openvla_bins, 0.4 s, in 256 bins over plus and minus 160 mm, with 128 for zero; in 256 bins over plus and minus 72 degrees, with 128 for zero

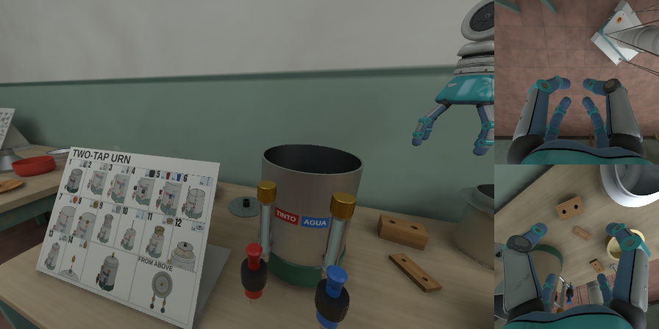R 427 -49 392, -1 94 35, -9 35 -93, 108, tips 0 -61 123, 61 0 123, 0 60 123, -61 0 123. L -445 68 -11, 1 94 35, 91 -16 39, 30, tips 0 22 123, 22 0 123, 0 -22 123, -22 0 123. Base. Camera 392, 0 -93 -35

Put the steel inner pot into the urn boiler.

211 153 136 129 128 128 219 128 128 128 128 128 128 128 128 128 128 128 128 128 128 128 128 128 128 61 128 128 128 128 128 128 128 128 128 128 128 128 128 128 128
